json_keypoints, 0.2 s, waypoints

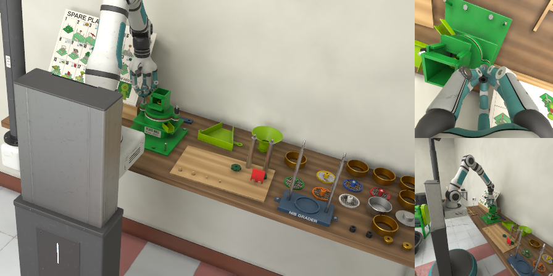R 537 76 163, -2 -12 -99, 60 79 -11, 12, tips 0 -13 148, 11 -3 147, 7 12 147, -10 13 147, -15 -5 147. Base. Camera -1106 -655 1119, 82 22 -53, 34 -93 13
{"arm": {"points": [539.1, 90.5, 282.0, 526.8, 63.2, 164.6, 546.3, 88.9, 161.1], "thumb": [0.0, -12.6, 147.8], "index": [11.3, -3.3, 146.6], "middle": [7.5, 11.5, 146.7], "ring": [-9.6, 13.3, 147.4], "little": [-15.2, -4.8, 146.6]}, "base": [0.0, 0.0, 0.000]}

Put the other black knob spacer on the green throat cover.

{"arm": {"points": [539.8, 90.7, 281.3, 531.2, 68.3, 163.2, 543.3, 84.3, 161.1], "thumb": [0.0, -3.6, 143.3], "index": [4.1, -1.4, 143.3], "middle": [-3.2, 2.9, 139.5], "ring": [-0.1, 0.0, 138.9], "little": [-6.8, 0.4, 142.0]}, "base": [0.1, 0.0, 0.000]}
